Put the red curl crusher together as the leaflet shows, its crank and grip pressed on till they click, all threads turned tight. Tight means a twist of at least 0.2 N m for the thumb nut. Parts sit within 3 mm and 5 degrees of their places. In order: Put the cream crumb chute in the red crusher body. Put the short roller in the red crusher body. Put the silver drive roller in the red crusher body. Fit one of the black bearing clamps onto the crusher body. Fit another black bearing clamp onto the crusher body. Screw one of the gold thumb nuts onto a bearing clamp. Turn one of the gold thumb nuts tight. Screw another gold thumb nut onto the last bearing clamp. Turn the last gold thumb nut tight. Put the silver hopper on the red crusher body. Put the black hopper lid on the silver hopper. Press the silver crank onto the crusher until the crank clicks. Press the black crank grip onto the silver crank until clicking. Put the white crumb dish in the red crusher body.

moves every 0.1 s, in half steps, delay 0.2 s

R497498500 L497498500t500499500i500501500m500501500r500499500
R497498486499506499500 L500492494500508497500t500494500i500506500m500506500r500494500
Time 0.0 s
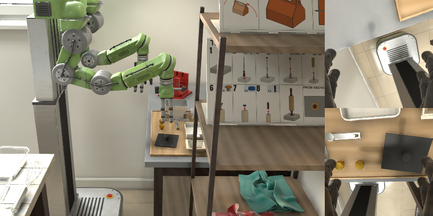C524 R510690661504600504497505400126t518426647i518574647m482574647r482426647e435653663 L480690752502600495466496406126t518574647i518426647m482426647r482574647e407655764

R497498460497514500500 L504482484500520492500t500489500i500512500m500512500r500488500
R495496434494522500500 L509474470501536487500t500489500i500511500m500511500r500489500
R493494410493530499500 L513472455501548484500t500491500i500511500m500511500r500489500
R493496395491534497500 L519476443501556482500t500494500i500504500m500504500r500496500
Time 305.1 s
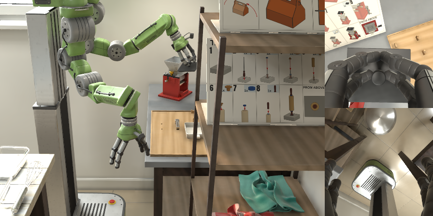C524 R472700576500600500423500436126t518426647i518574647m482574647r482426647e425646636 L544652754554584492467513407000t519509643i518495642m482483646r482517646e444638753

L464494612499514513500t500493497i500509496m500516493r500483493
L462494611497514511500t500487494i500519491m500524489r500476489
L462498605495516511500i500515493
L465496597490516510500t500494498i500508497m500522490
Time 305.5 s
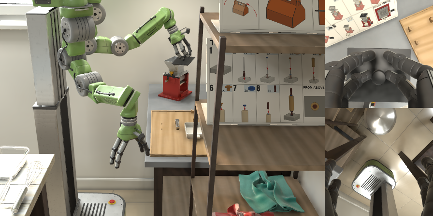C524 R472700576500600500423500436126t518426647i518574647m482574647r482426647e425646636 L538651777546588488458510410001t519510643i518492642m482484646r482517646e446633762

L470496580492514509500t500501501i500499501m500514495r500486495
L478498557493510507500t500508503i500489504m500503499r500496499
L485498533496506504500t500509503i500489504r500497499
Lt500504501i500495502m500507498r500493498
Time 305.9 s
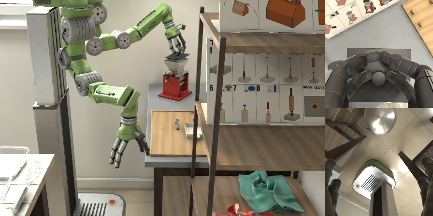C524 R472700576500600500423500436126t518426647i518574647m482574647r482426647e425646636 L532650795539590478448502415000t519509643i518494642m482484646r482517646e449626771

Lt500493497i500509496m500517493r500483493
Lt500487494i500518491m500524489r500476489
Li500515493m500523490
Lt500494498i500508497
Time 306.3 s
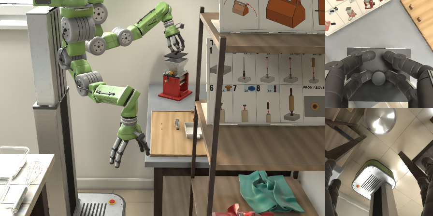C524 R472700576500600500423500436126t518426647i518574647m482574647r482426647e425646636 L530650798537590476446500416002t519510643i518492642m482484646r482517646e449625772

Lt500501501i500499501m500514495r500486495
L499500499t500508503i500489504m500503499r500496499
Lt500508503i500488504m500503499r500497499
Lt500503501i500495502m500507498r500493498
Lt500493497i500509496m500517493r500483493
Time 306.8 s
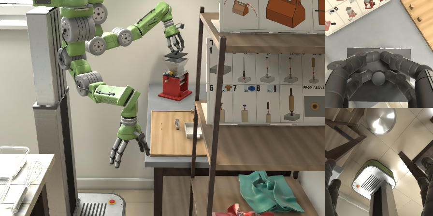C524 R472700576500600500423500436126t518426647i518574647m482574647r482426647e425646636 L531651797537590477446500416006t519512644i518490643m482483646r482517646e449625772

L497498500t500487494i500518491m500524489r500476489
Li500515493
Lt500496499i500507498m500521491r500479491
L499500499501500501500t500503501i500496502m500511496r500489496
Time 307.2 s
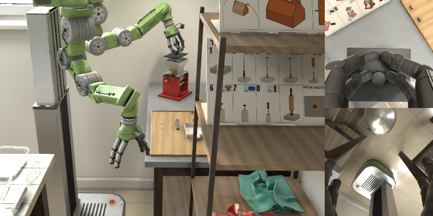C524 R472700576500600500423500436126t518426647i518574647m482574647r482426647e425646636 L531651797537590477446500416000t519507642i518495640m482484646r482516646e449625772

L503500497503502506500t500509503i500488504m500502499r500497499
L504502496504502507500t500508503i500489504
L504502496504500507500t500501501i500499501m500510497r500490497
L501508496t500490496i500513495m500520492r500481492
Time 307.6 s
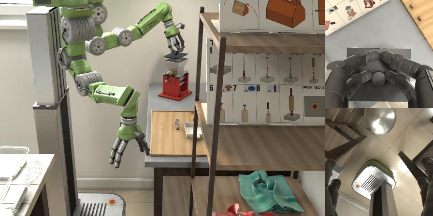C524 R472700576500600500423500436126t518426647i518574647m482574647r482426647e425646636 L531651797535591477446500416008t519513644i518489643m482482646r482517646e451624772

L499514499t500486495i500518492m500524490r500477490
L497520500t500491496
L496520501t500497498i500506497m500520491r500479491
L497516500t500504501i500496501m500510496r500489496
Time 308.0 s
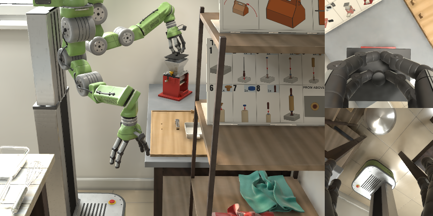C524 R472700576500600500423500436126t518426647i518574647m482574647r482426647e425646636 L532653797532592479446500416000t519507642i518495641m482484646r482516646e451626772

L497514500t500509503i500488504m500502499r500497499
L499510499i500489504
Lt500501500i500499501m500510497r500490497
Lt500490496i500513495m500519493r500481492
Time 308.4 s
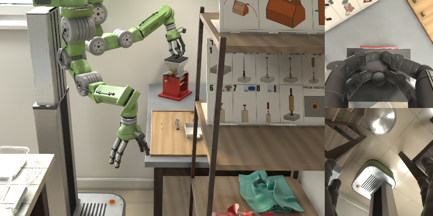C524 R472700576500600500423500436126t518426647i518574647m482574647r482426647e425646636 L532657797533592479446500416008t519513644i518489644m482483646r482517646e451627771

Lt500486495i500518492m500523490r500477490
Lt500490496
Lt500497499i500505498m500519492r500480492
Lt500500499i500502499m500516494r500483493
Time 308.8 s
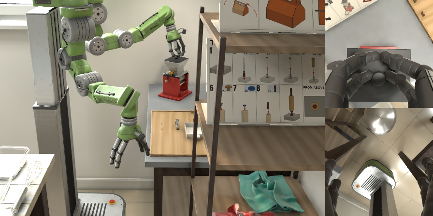C524 R472700576500600500423500436126t518426647i518574647m482574647r482426647e425646636 L532657797533592479446500416000t519507642i518495641m482484645r482516646e451628771

Lt500507502i500494502m500507497r500492497
Lt500516503i500482504m500495500r500504500
Lt500518504i500478505m500489501r500510501
Lm500489501r500511501
hold
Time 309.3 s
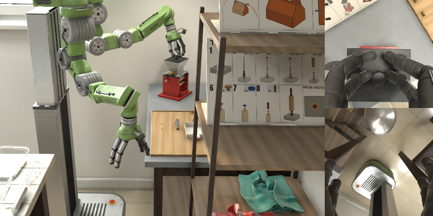C524 R472700576500600500423500436126t518426647i518574647m482574647r482426647e425646636 L532657797533592479446500416025t519522646i518481645m482480646r482520646e451628771

Lt500501500i500498500m500497500r500503500
hold
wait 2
L489476506
L483456506501504499500t500499500i500501500m500501500r500499500
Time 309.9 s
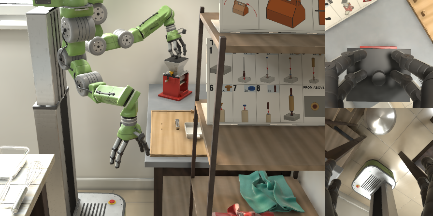C524 R472700576500600500423500436126t518426647i518574647m482574647r482426647e425646636 L532657797533592479446500416037t519527646i518473646m482473646r482527647e451628771

L486454486511516491500t500496499i500505499m500505499r500494499
L497468460522530486500t500499500i500501500m500501500r500499500
L508486438529542481500
L516502429534548480500
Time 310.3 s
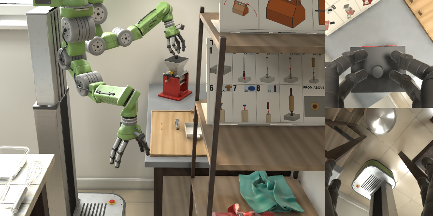C524 R472700576500600500423500436126t518426647i518574647m482574647r482426647e425646636 L530650794536592483438510422032t519524646i518476646m482475646r482524646e448626769

L519514426534550480500
L520516425535550481500
L519518426534550483500
L516520426534552483500
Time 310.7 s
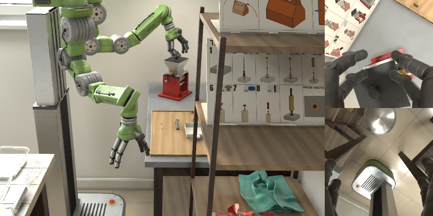C524 R472700576500600500423500436126t518426647i518574647m482574647r482426647e425646636 L534651779544589491419536454034t519525646i518475646m482474646r482526646e445636761

L514520425534552483500
L513520423532552484500
L510518423532554487500
L507520424532554487500
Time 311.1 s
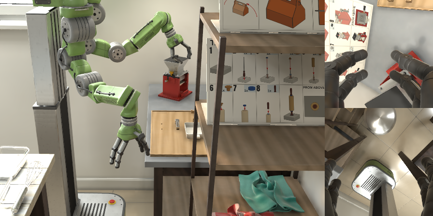C524 R472700576500600500423500436126t518426647i518574647m482574647r482426647e425646636 L538655764552585495415552496034t519525646i518475646m482474646r482526646e442645754

L504518424531554488500
L500520422530556490500
L499518421530558492500
L497520422530558492500
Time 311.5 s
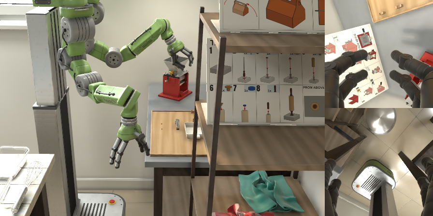C524 R472700576500600500423500436126t518426647i518574647m482574647r482426647e425646636 L539659747557582492426555540034t519525646i518475646m482474646r482526646e439650750

L493518424527558493500
L492522425525558494500
L489528428525558494500
L488534432524560495500
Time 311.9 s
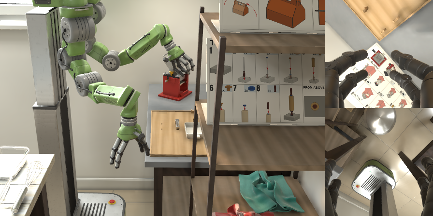C524 R472700576500600500423500436126t518426647i518574647m482574647r482426647e425646636 L538664731556581486453546576034t519525646i518475646m482474646r482526646e437653747

L485542438523560497500
L484546442523560497500
L482548444521560495500
L482550447521562495500
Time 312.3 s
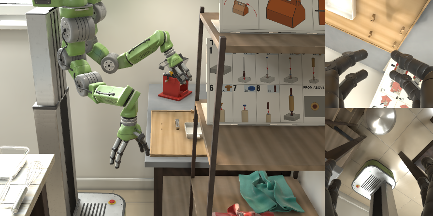C524 R472700576500600500423500436126t518426647i518574647m482574647r482426647e425646636 L535672717551583478491531595034t519525646i518475646m482474646r482526646e436656745

L482554449521562495500
L482554449518562495500
L482554452515562496500
L481554454514562494500
